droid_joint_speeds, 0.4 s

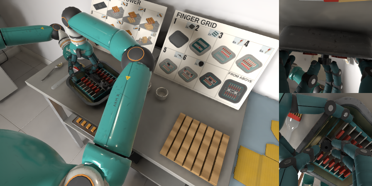R joints 135 35 -82 76 107 -91 144, 533 38 72, 0 1 -100, 27 -96 -1, 23, tips 0 -20 145, 12 20 146, -12 20 146. L joints 115 59 -87 73 -19 75 0, 537 41 49, -40 -78 -48, 90 -43 -6, 126, tips 0 73 146, 12 -73 146, -12 -73 146. Torso joints 340. Camera 68 -328 594, 61 15 -78, 29 -96 4

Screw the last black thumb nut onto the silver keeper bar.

[-0.10, -0.01, 0.19, 0.01, -0.14, -0.14, -2.16, 0.79, 0.000, -0.004, 0.000, 0.000, 0.004, 0.000, 0.000, 0.000, 0.000, 0.00, 0.00, 0.00, 0.00, 0.00, 0.00, 0.00, 0.00, 0.000, 0.000, 0.000, 0.000, 0.000, 0.000, 0.000, 0.000, 0.000, 0.001]
